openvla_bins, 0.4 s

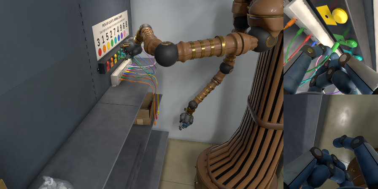R 385 318 2003, -24 81 54, 70 53 -48, 0, tips 0 28 137, 20 1 179, 0 -24 92, -20 0 178. L -117 -266 1487, -50 43 76, -85 -43 -31, 0, tips 0 -28 136, 11 0 178, 0 25 91, -10 0 178. Base. Camera 1641, -5 -88 -48

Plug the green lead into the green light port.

128 128 128 128 128 128 0 128 128 128 128 128 128 128 128 128 128 128 128 124 127 129 128 128 128 0 128 128 128 128 128 128 128 128 128 128 128 128 128 128 128
